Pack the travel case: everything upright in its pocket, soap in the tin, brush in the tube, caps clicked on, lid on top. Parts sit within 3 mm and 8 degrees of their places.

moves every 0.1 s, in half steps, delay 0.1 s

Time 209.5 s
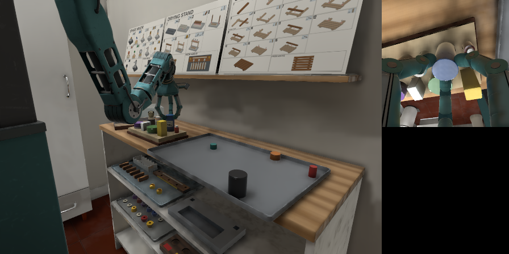C515 R477548480504600505496505400031t500476651i520512651m479512651e449528411

Ri468483478m532479477
Rt500522489i475486485m526484485
R500502500t500508497i491495496m509494496
R500504500t500499500i500500501m500500501
Rt500499500i501500500m499500500
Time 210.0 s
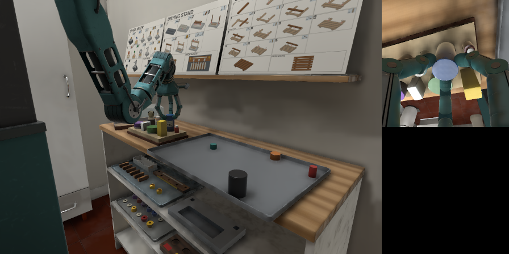C515 R477548480504600505496505400032t500476651i521512651m479512651e449528411

Rt500499500i501500500m499501500
Rt500498499i501501499m499501499
Rt500494500i505503500m495503500
Rt500487500i512507500m488507500
Rt500485501i514508501m486508501
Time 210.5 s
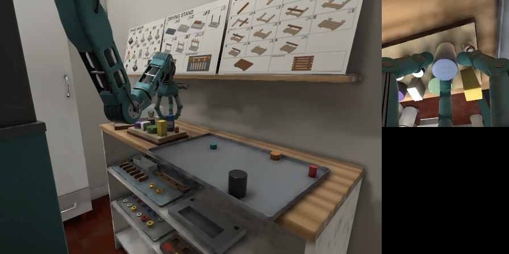C515 R477549480504600505496505400047t500468651i527515651m473516652e449528411

Rt500489501m490506501
hold
R500494500
R502488498
R509478494i501501500
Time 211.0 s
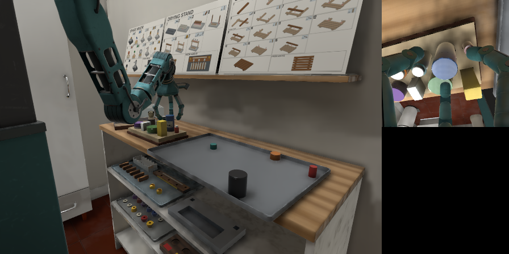C515 R477547480504600505496505400069t500457652i537521652m463521653e449528411

R517472483
R534472467
R549480452500498502500
R561494440
R567508433498498502500
